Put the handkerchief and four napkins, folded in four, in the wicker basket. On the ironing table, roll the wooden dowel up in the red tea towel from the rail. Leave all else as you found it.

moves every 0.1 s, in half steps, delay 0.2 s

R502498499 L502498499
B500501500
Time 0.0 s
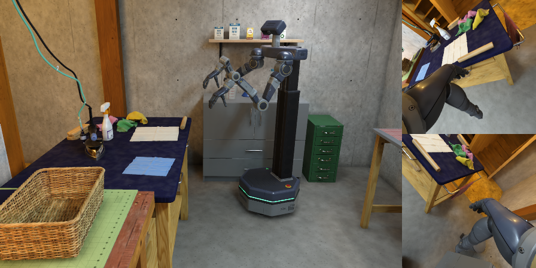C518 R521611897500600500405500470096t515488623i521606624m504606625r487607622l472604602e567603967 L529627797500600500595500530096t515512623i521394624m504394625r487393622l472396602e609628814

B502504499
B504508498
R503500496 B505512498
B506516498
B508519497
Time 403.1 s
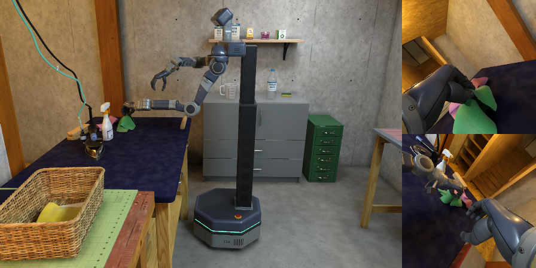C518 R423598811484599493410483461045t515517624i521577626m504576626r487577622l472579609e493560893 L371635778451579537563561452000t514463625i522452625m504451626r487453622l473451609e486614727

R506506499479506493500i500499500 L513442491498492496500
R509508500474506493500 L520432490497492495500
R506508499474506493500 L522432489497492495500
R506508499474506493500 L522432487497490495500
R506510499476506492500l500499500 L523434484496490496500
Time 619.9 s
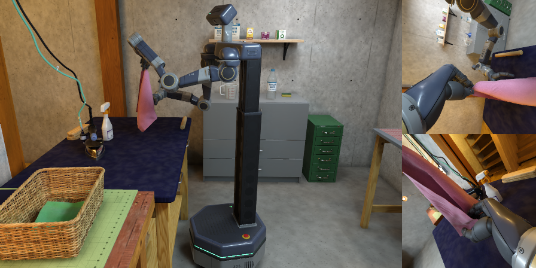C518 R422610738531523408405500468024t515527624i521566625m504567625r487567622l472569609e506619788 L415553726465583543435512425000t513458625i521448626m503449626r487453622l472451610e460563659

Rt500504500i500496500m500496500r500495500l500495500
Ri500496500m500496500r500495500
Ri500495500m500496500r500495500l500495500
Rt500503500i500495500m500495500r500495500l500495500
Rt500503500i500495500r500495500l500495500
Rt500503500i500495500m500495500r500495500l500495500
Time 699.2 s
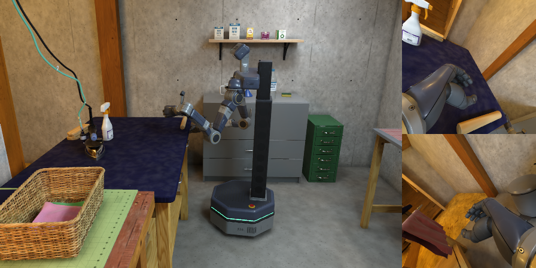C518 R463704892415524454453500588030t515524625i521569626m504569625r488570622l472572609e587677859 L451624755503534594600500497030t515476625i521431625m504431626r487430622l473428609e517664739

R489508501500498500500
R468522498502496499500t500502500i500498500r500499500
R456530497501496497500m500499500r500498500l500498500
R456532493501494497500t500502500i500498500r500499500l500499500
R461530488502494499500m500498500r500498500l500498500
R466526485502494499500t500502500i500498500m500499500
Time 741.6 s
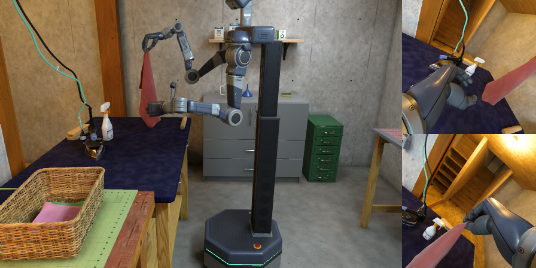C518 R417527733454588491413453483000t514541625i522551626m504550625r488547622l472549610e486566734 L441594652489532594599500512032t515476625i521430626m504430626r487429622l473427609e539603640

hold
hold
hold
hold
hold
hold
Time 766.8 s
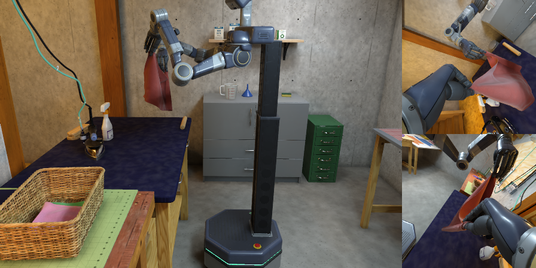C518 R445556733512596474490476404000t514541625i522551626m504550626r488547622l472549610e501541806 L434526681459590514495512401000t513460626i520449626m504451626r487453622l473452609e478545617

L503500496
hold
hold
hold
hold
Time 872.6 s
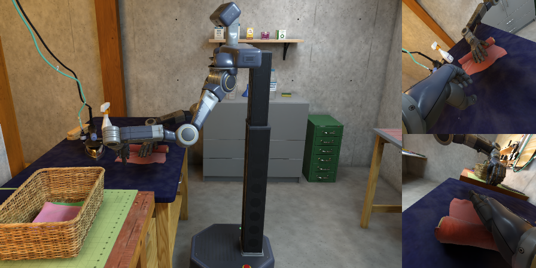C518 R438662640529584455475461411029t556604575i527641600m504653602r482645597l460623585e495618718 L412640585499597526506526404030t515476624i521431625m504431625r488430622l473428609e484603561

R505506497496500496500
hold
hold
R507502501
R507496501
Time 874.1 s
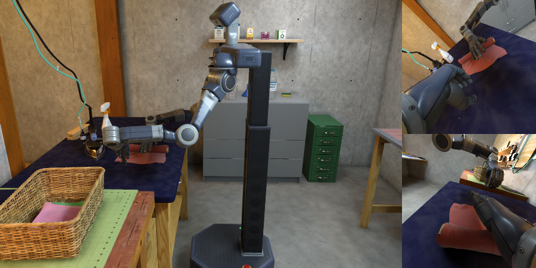C518 R439657645532584456475463411029t556604575i527641600m505653602r482645597l460623585e497618720 L412640585499597526506526404030t515476624i521431625m504431625r488430622l473428609e485603561

R507492550504498500500
R507494546504498500500
R505496542
R504498536
R505500533e501496515
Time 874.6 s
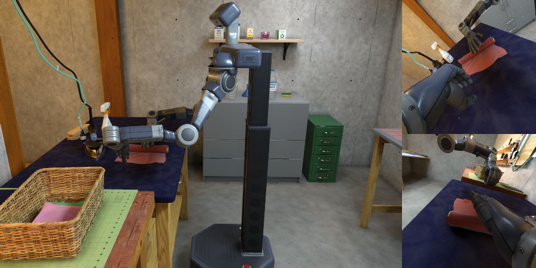C518 R440655658533585459476466409029t556604575i527642600m505653602r482645597l460623585e500619723 L412640585499597526506526404030t515476624i521431625m504431625r488430622l473428609e485603561

R506500530
R503500519
hold
hold
hold
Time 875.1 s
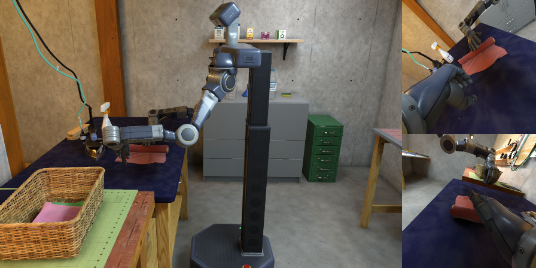C518 R440655664533585459476466409029t556604575i527642599m505653602r482645597l460623585e501618725 L412640585499597526506526404030t515476624i521431625m504431625r488430622l473428609e485603561

R504502503 L519484493498498501500t500503500i500497500m500498500r500498500l500497500
R504502507502498499500 L536470487496496500500t500505500i500495500m500495500r500495500l500495500
R505502506 L542466486496494500500
R504504504 L541468484497494499500t500504500i500496500m500496500r500496500l500496500
R503504505 L540468482497496499500t500504500i500497500m500497500r500497500l500496500
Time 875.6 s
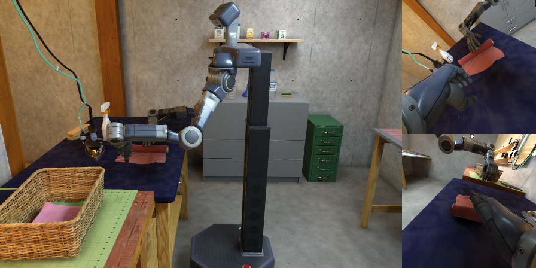C518 R441655664533585460477467409029t556604575i527642599m505653602r482645597l460623585e501618726 L418635582498597523509523403038t515479624i521427625m504427625r488426622l473424609e490606560

R500504504503500501500 L539468485497496499500t500504500i500496500m500496500r500496500l500496500
R502504504 L539468485497494499500t500505500i500496500m500496500r500496500l500496500e529504486
R504506503500500500500 L539468483496494500500i500496500m500496500r500496500l500497500e531498476
R503506501 L541468484496496500500t500504500i500496500m500496500r500496500l500496500e531494473
R503506501 L539468485497496499500t500504500i500497500r500496500e530492474
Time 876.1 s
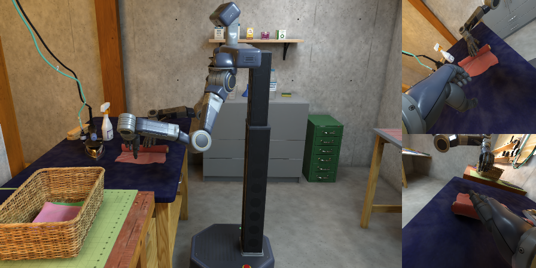C518 R441657665533586461477468408029t556604575i527642599m504653602r482645597l460623585e501618726 L429626577497598520514520403049t515485624i521421625m504421625r488421622l473419609e499608557

R501508502 L539468485497496499500t500505500i500496500m500496500r500496500l500496500e530490474
R501510502l500499501 L538470486497496499500e528490475
L522480491e517492485
Rl499497503
Rl499497504
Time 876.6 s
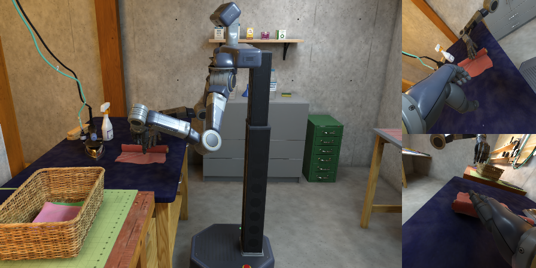C518 R441658665533586461477467409029t556604575i527642599m504653602r482645597l461625582e501618726 L438619573496598517517518403059t515490624i521416625m504416625r488416622l473414609e506606551

Rl499496505
Rl498496505
Rl498495505
Rl498495505
R504506503l498495505
Rl498495505
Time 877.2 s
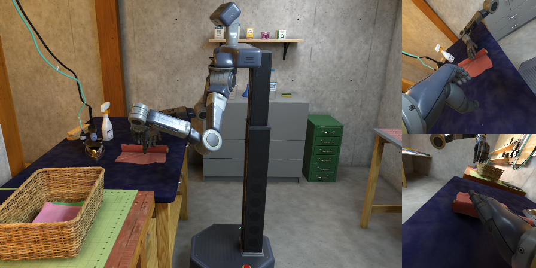C518 R441658665532586460477466409029t556604575i527642599m505653602r482645597l461624583e501618726 L438619573497598517517518403060t515491624i521416625m504416625r488416622l473413609e507606551

hold
Rl497495506
hold
R504506498
R502508490
R502508486i500502497
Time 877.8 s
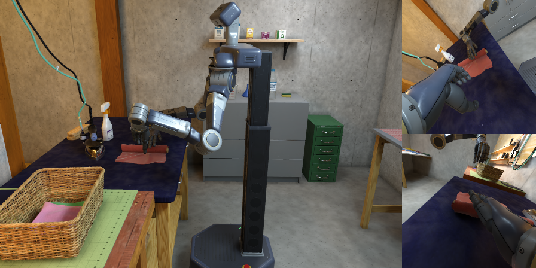C518 R441658665532586460478466409029t556604575i527642599m505653602r482645597l460624584e501618726 L438619573497598517517518403060t515491624i521416625m504416625r488416622l473413609e507606551

R504508485
R503506483l497494505
R503506483502500495500
R502508486l498495505
R502506486
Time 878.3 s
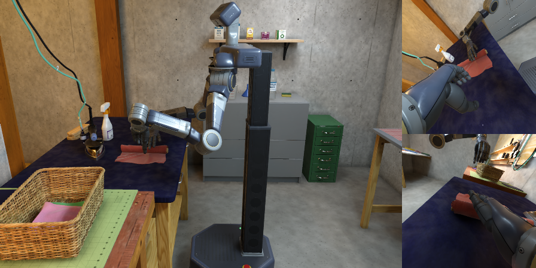C518 R440659661532586460478466409029t556604575i527641600m504653602r482645597l460622586e500618724 L438619573497598517517518403060t515491624i521416625m504416625r488416622l473413609e507606551

R502506486l499497503
R502506486
R501506484l499498502
R501506484l499499501
R501504484
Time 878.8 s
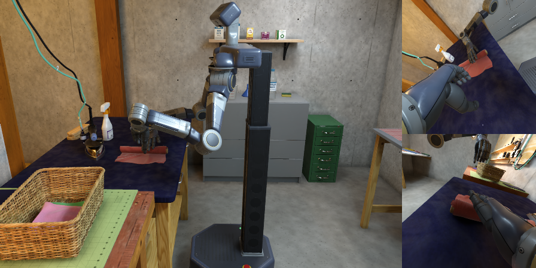C518 R440659656533586460477466409029t556604575i527641600m504653602r482645597l459620588e498618723 L438619573497598517517518403060t515491624i521416625m504416625r488416622l473413609e507606551

R502504486l500499500
R502504486499500498500l500500499
R501504484l501501499
R499504485
R499504485l501501500
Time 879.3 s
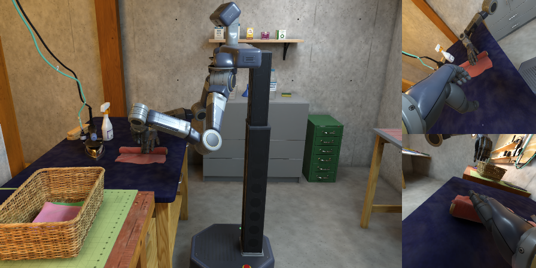C518 R440660652533586460477466409029t556604575i527641600m504653602r482645597l459620587e497618721 L438619573497598517517518403060t515491624i521416625m504416625r488416622l473413609e507606551

R501506484l500501499
R502506486
R502506486
R501506484
R501506484499500498500
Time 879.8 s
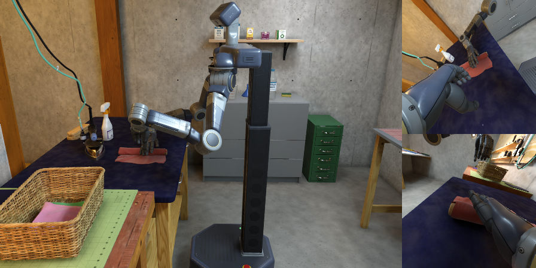C518 R439661647533586460477466409029t556604575i527641600m504653602r482645597l460623585e495617719 L438618573497598517517518403060t515491624i521416625m504416625r488416622l473413609e507606551

R502506486
R502504486
R501504484
R501506484498502496500
R503506483l499500501
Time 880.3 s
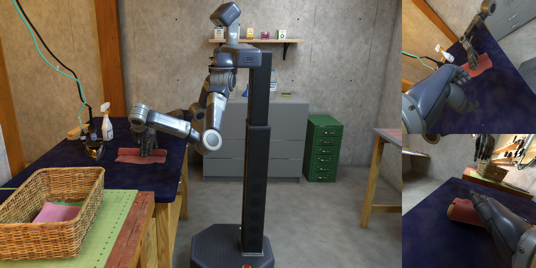C518 R439662642532586460478466409029t556604575i527641600m504653602r482645597l460623585e494617718 L438619573497598517517518403060t515491624i521416625m504416625r488416622l473413609e507606551

R503506483498500496500
R504506485
R504506485
R503508483498500496500l500500499
R503506483
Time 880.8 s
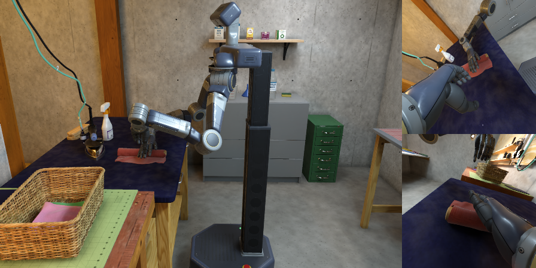C518 R438662637531585458477464409029t556604575i527641600m505653602r482645597l460623585e492617716 L438618573497598517517518403060t515491624i521416625m504416625r488416622l473413609e507606551

R504506485
R504506485497500495500
R504506485
R504506485
R504506485497500495500
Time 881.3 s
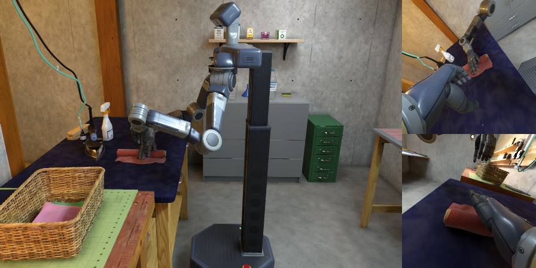C518 R438662633531585457477463410029t556604575i527641600m504653602r482645597l460622587e491616714 L438619573497598517517518403060t515491624i521416625m504416625r488416622l473413609e507606551

R503506483l500502498
R503506483
R504506485498502496500
R505506487496502497500l500502498
R504504485
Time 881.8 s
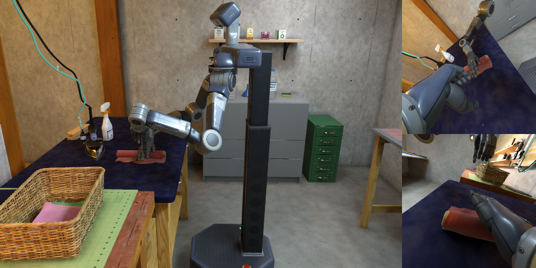C518 R437662627531584457477462410029t556604575i527642600m504653602r482645597l460623586e489616711 L438619573497598517517518403060t515491624i521416625m504416625r488416622l473413609e507606551

R504506485
R504506485
R503506483496500497500
R503506483496500496500
R504506485
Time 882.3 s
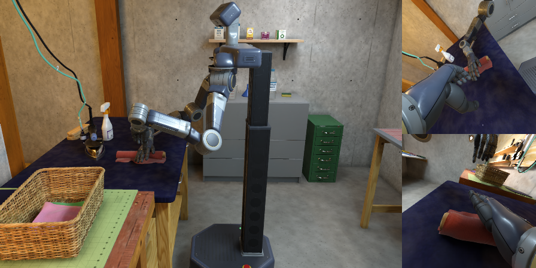C518 R437662623531584455476461411029t556604575i527642599m505653602r482645597l460624585e488615709 L438618573497598517517518403060t515491624i521416625m504416625r488416622l473413609e507606551

R505506487
R504506485496500497500
R503506483
R504506485496500496500
R504506485
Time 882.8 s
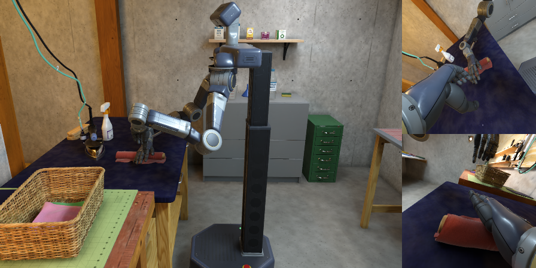C518 R437662618530584454476460411029t556604575i527642599m504653602r482645597l460624585e486614706 L438618573497598517517518403060t515491624i521416625m504416625r488416622l473413609e507606551

R504506485496500496500
R504506489
hold
hold
hold
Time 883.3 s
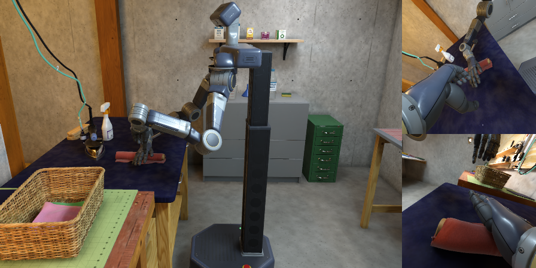C518 R436662613530583453476459412029t556604575i527642599m505653602r482645597l460624585e485613704 L438618573497598517517518403060t515491624i521416625m504416625r488416622l473413609e507606551

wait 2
R505498502
R505492502
R505488502
R504486503 L504498503
R504484503
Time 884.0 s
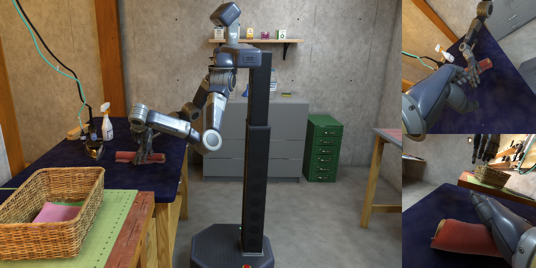C518 R436661613531583453476459412029t556604575i527642599m505653602r482645597l460624585e485613704 L438619573497598518517518403060t515491624i521416625m504416625r488416622l473413609e507606551

R504484504
R504486512500500500500
R503488521504498500500
R504486531
R505486542504498500500
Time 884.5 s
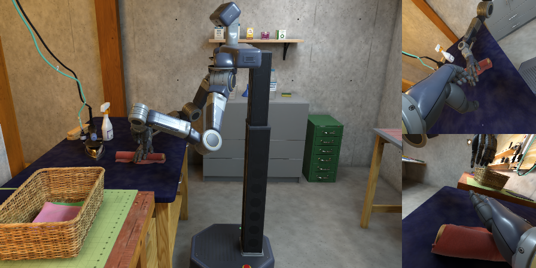C518 R437657615532582453475459412029t556604575i527642599m505653602r482645597l460624585e486614706 L438619573497598517517518403060t515491624i521416625m504416625r488416622l473413609e507606551

R506486553504498500500
R505488555504498500500
R508492552504498500500
R505494547
R504496540502498499500
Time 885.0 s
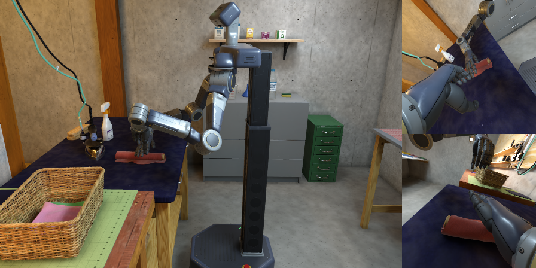C518 R438654628532584457477463410029t556604575i527642599m505653602r482645597l460624585e490616713 L438619573497598518517518403060t515491624i521416625m504416625r488416622l473413609e507606551

R504500536e504500518
R504502531
R503504528
R502502517
R504500507
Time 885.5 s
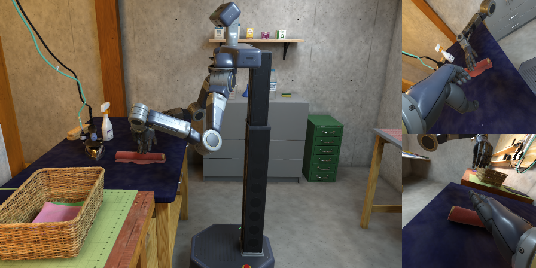C518 R438654638533585459478464409029t556604575i527642599m504653602r482645597l460624585e493617717 L438619573497598518517518403060t515491624i521416625m504416625r488416622l473413609e507606551

hold
hold
R501504502
R502508504
R503510505
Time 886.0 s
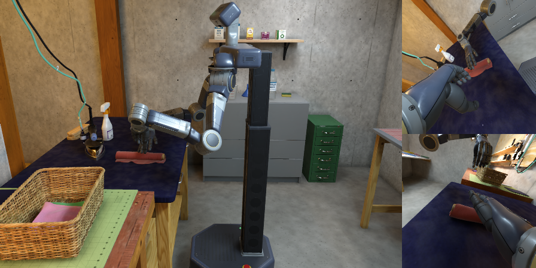C518 R439655639533585459478465409029t556604575i527642599m505653602r482645597l460624585e493617717 L438619573497598517517518403060t515491624i521416625m504416625r488416622l473413609e507606551

R503512505
R502512504
R502510504
Ri500501498
Rl499500499
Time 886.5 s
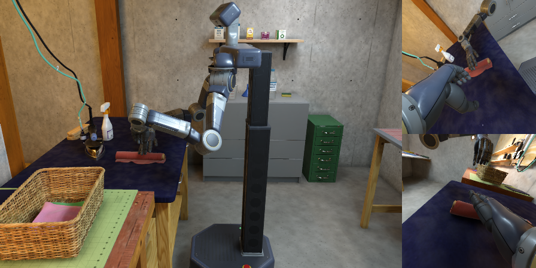C518 R439658640533585459478464409030t556604575i527642599m504653602r482645597l461624584e494617717 L438619573497598517517518403060t515491624i521416625m504416625r488416622l473413609e507606551

Ri500502497
Ri500503497l498499500
Rl498500499
R504504503i500503497l497500499
R504506503i500502497l498500498
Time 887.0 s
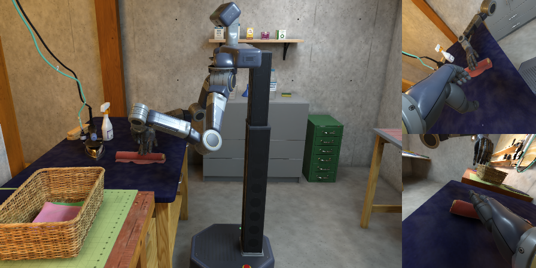C518 R438658640532585458478464409030t556604575i526643599m504653602r482645597l461624584e494617717 L438619573497598517517518403060t515491624i521416625m504416625r488416622l473413609e507606551

Rl497500498
Rl497501497
Ri500501498l497501496
R503506501i500501498l497502495
R502504495l497502494
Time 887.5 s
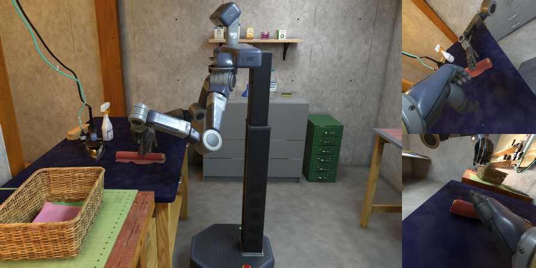C518 R438658640532585458478463409030t556604575i526643598m504653602r482645597l460624583e494617717 L438619573497598517517518403060t515491624i521416625m504416625r488416622l473413609e507606551

R502504490l497502494
R502504486l497502495
R501504484l497501495
R499504485l497501496
R500504487l497500496
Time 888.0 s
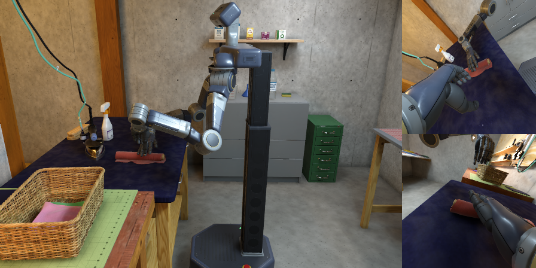C518 R438659637532585458478464409029t556604575i526641600m504653602r482645597l459627579e493617716 L438619573497598517517518403060t515491624i521416625m504416625r488416622l473413609e507606551

R502504486
R500502487l499499498
R499500485l502497505
R502504486l503496508
R502506486l503496508
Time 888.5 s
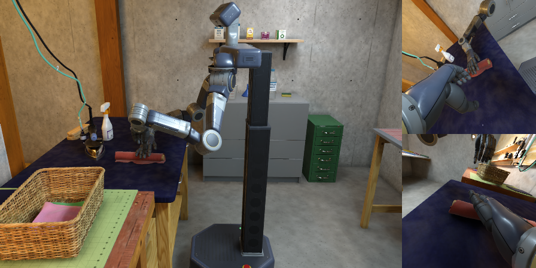C518 R438660633533585459478464409029t556604575i526641600m504653602r482645597l456627575e491616714 L438619573497598517517518403060t515491624i521416625m504416625r488416622l473413609e507606551

R500506487
R502508486l501498503
R502510486l500498503
R503510487l500498503
R505508487
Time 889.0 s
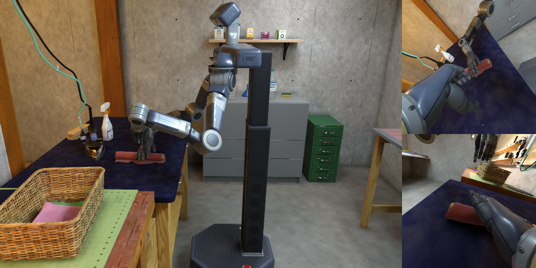C518 R437661628532585458478464409029t556604575i526641600m504653602r482645597l460624584e489615711 L438618573497598517517518403060t515491624i521416625m504416625r488416622l473413609e507606551

R505508487
R505508487l500499502
R505508487
R505508487l499499502
R506508486l499500500
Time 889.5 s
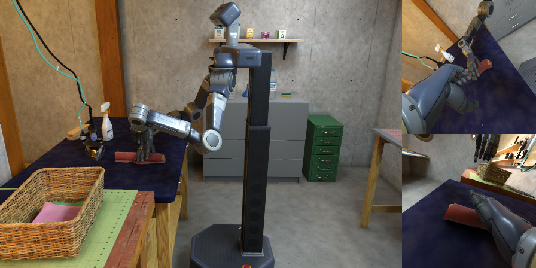C518 R437661624531585458478464409029t556604575i526641600m504653602r482645597l461623585e487615709 L438619573497598517517518403060t515491624i521416625m504416625r488416622l473413609e507606551

R506508486l499501499
R505508487
R505508487l499501499
hold
R507506501l500500499
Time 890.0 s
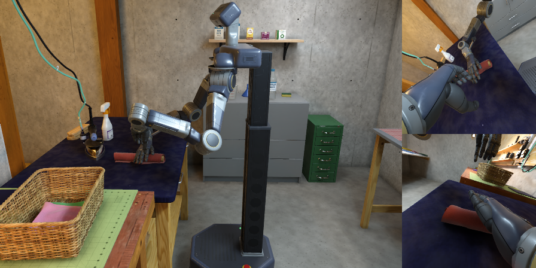C518 R436662619531585459478464409029t556604575i526641600m504653602r482645597l460623585e485614706 L438619573497598517517518403060t515491624i521416625m504416625r488416622l473413609e507606551

Rl500500499
hold
Rl500500498
Rl500501497
Rl500501496
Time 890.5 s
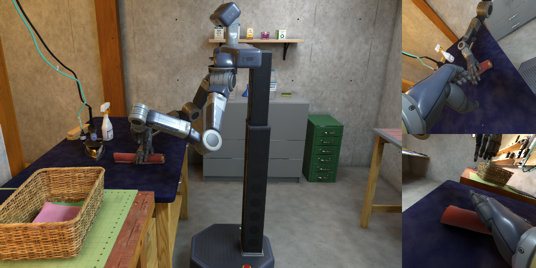C518 R436662619532585459478464409029t556604575i526641600m504653602r482645597l460622587e485614706 L438619573497598517517518403060t515491624i521416625m504416625r488416622l473413609e507606551

Rl500503495
Rl500503493
Rl500502496
hold
Rl500499501
Rl500499502
